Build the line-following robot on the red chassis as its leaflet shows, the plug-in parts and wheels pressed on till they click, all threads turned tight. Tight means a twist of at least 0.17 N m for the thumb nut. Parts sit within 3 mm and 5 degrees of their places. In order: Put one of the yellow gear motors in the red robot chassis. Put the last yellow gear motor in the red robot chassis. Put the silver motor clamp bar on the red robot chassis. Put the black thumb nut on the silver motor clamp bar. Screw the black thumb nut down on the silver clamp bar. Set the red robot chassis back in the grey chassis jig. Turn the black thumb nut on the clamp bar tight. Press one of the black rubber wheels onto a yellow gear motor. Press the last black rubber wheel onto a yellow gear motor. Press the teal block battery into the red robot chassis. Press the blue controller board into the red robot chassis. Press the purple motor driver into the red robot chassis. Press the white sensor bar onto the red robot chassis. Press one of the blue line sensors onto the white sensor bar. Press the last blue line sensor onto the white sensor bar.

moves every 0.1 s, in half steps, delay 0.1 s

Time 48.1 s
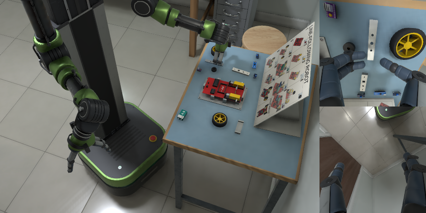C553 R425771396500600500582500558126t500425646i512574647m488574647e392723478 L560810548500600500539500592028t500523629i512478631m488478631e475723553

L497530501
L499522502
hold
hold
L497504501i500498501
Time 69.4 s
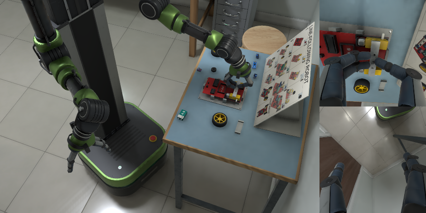C553 R425771396500600500582500558126t500425646i512574647m488574647e392723478 L573802498500600500593500464007t500512629i512488630m488488631e485722547

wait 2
Lt500498499i500502499
Lt500499500i500501500m500501500
Lt500501500i500499500m500499500
Lt500503500i500498500m500498500
Lt500504500i500496500m500496500
Lt500505501i500495500m500495500
Lt500508501i500494500m500493500
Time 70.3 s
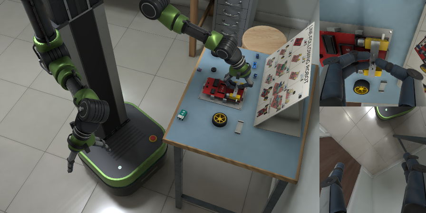C553 R425771396500600500582500558126t500425646i512574647m488574647e392723478 L573803498500600500593500464011t500514628i512486630m488486631e485722546

hold
hold
Lt500501500m500499499
hold
hold
L499478502
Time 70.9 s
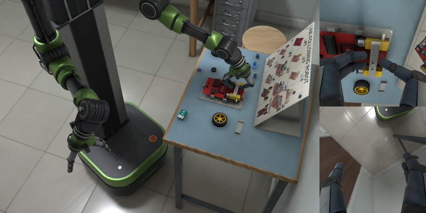C553 R425771396500600500582500558126t500425646i512574647m488574647e392723478 L572803498500600500593500464024t500521629i512480630m488480630e485722546

L498456504500498500500
L492438512500482500500
L485434524500462500500
L476444542500442500500
L473456553500434500500
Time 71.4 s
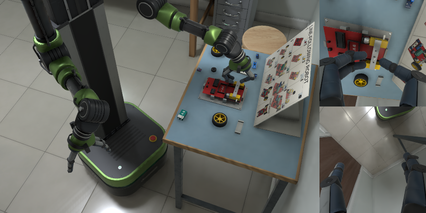C553 R425771396500600500582500558126t500425646i512574647m488574647e392723478 L571794500500600499597500476024t500521629i512480630m488480630e482723548

L478472543500450500500
L488486523500472500500
L495496509
hold
hold
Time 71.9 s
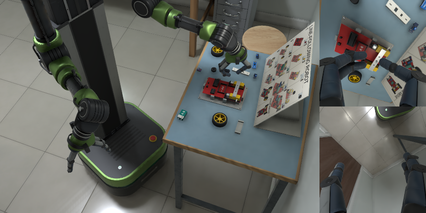C553 R425771396500600500582500558126t500425646i512574647m488574647e392723478 L568789506500600499600500503024t500521629i512480630m488480630e477723551

hold
Lt500502503i500498503m500498503
Lt500514512i500486511m500487511
Lt500533518i500467517m500467517
Lt500545513i500459513m500459513
Lt500538505i500464506m500464506
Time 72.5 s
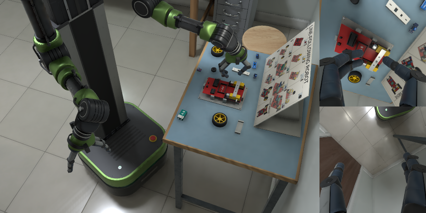C553 R425771396500600500582500558126t500425646i512574647m488574647e392723478 L568789506500600499600500503053t500536641i512466642m488466642e477723551

L499498502m500480500
Lt500510498i500487498m500488498
hold
hold
L486496522500474500500t500492500i500508500m500508500
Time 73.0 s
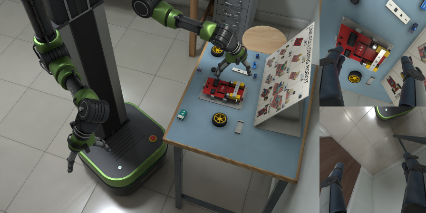C553 R425771396500600500582500558126t500425646i512574647m488574647e392723478 L568789506500600499600500503126t500575646i512427647m488428647e477723551

L474492545500448500500t500488500i500512500m500512500
L466492561500430500500t500489500i500511500m500511500
L466492566500424500500t500490499i500510499m500511499
L465498568502422501500t500489500i500510500m500511500
L465502568502422501500t500489500i500511500m500511500
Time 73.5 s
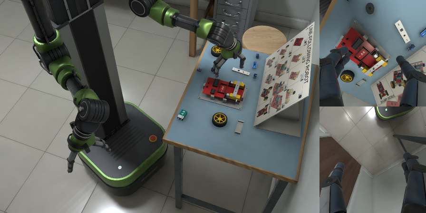C553 R425771396500600500582500558126t500425646i512574647m488574647e392723478 L563788515500600499593501536104t500562646i512440647m488441647e473723553

L465508568502422501500t500488500i500512500m500512500
L465512568502422501500t500489500i500511500m500512500
L465518568502420501500t500489500i500511500m500512500
L466528566502422501500t500489500i500512500m500512500
L469536556502430501500t500488500i500512500m500512500
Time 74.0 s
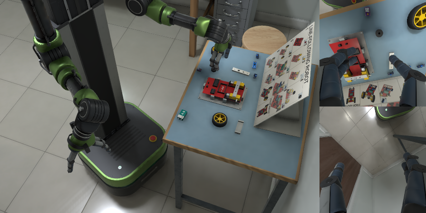C553 R425771396500600500582500558126t500425646i512574647m488574647e392723478 L556790528500600499559501581070t500544646i512457647m488459647e470723555

L475544544502442501500t500488500i500512500m500512500
L484546526502460501500t500490500i500505500m500505500
L493544514500478500500t500494500i500506500m500505500
L497530505t500498499i500503499
Lt500495498i500506499m500506499
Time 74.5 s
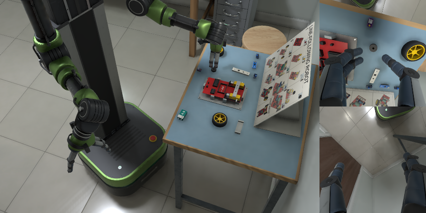C553 R425771396500600500582500558126t500425646i512574647m488574647e392723478 L552799537500600500524500597041t500529646i512470647m488472647e471723555

Lt500499500i500502500m500501500
hold
hold
hold
L499508502
L499516502
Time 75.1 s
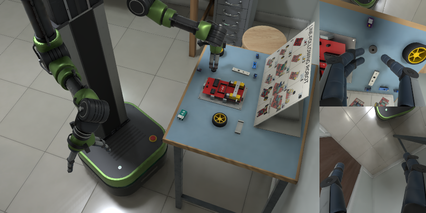C553 R425771396500600500582500558126t500425646i512574647m488574647e392723478 L552801537500600499523501597036t500527646i512474647m488475647e471723554

L501530503
L501538503
L499542502
L499540502
L499532502
